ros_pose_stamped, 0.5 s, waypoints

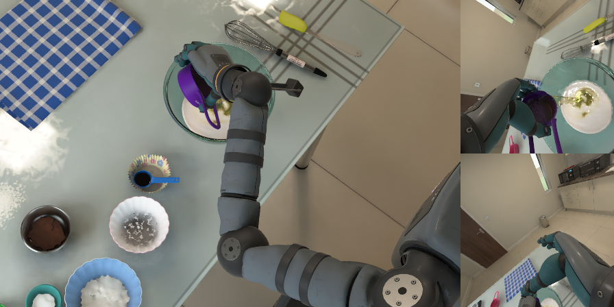R 471 -191 496, 68 58 -45, 64 -77 0, 96, tips 15 -12 123, 21 106 124, 4 106 125, -13 107 122, -28 104 102. L 568 -20 139, 28 21 -94, -75 65 -8, 79, tips 15 0 125, 21 -97 125, 3 -91 125, -12 -89 122, -27 -90 109. Camera 198 563 1401, 17 -37 -91, -79 -61 9
right_pose: {position: {x: 0.4712, y: -0.1907, z: 0.4957}, orientation: {x: -0.800, y: -0.291, z: -0.493, w: 0.181}}
right_gripper: {position: 0.0960}
right_thumb: {thumb_x: 0.0149, thumb_y: -0.0120, thumb_z: 0.1231}
right_index: {index_x: 0.0211, index_y: 0.1056, index_z: 0.1242}
right_middle: {middle_x: 0.0039, middle_y: 0.1063, middle_z: 0.1253}
right_ring: {ring_x: -0.0126, ring_y: 0.1067, ring_z: 0.1216}
right_little: {little_x: -0.0282, little_y: 0.1043, little_z: 0.1022}
left_pose: {position: {x: 0.5678, y: -0.0196, z: 0.1394}, orientation: {x: -0.414, y: 0.892, z: 0.035, w: 0.176}}
left_gripper: {position: 0.0791}
left_thumb: {thumb_x: 0.0145, thumb_y: 0.0000, thumb_z: 0.1248}
left_index: {index_x: 0.0208, index_y: -0.0967, index_z: 0.1253}
left_middle: {middle_x: 0.0034, middle_y: -0.0914, middle_z: 0.1252}
left_ring: {ring_x: -0.0123, ring_y: -0.0885, ring_z: 0.1215}
left_little: {little_x: -0.0275, little_y: -0.0902, little_z: 0.1088}

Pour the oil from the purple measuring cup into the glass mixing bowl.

right_pose: {position: {x: 0.4712, y: -0.1907, z: 0.4957}, orientation: {x: -0.800, y: -0.291, z: -0.493, w: 0.180}}
left_pose: {position: {x: 0.5613, y: -0.0299, z: 0.1448}, orientation: {x: -0.389, y: 0.867, z: 0.106, w: 0.294}}
left_gripper: {position: 0.0641}
left_thumb: {thumb_x: 0.0154, thumb_y: -0.0225, thumb_z: 0.1248}
left_index: {index_x: 0.0203, index_y: -0.0837, index_z: 0.1267}
left_middle: {middle_x: 0.0041, middle_y: -0.0837, middle_z: 0.1243}
left_ring: {ring_x: -0.0124, ring_y: -0.0887, ring_z: 0.1215}
left_little: {little_x: -0.0274, little_y: -0.0903, little_z: 0.1093}
